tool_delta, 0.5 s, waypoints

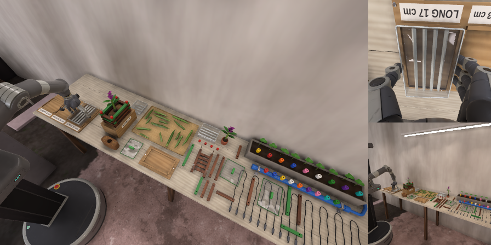R -758 1086 844, 8 100 1, -89 6 44, 125, tips 0 -77 177, 30 71 178, 0 71 178, -30 71 178. Base. Camera 1139, 5 81 58, 100 -6 0

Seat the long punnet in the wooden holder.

R500498508492505500485t500507501i500496501m500496501r500496501 B500500500
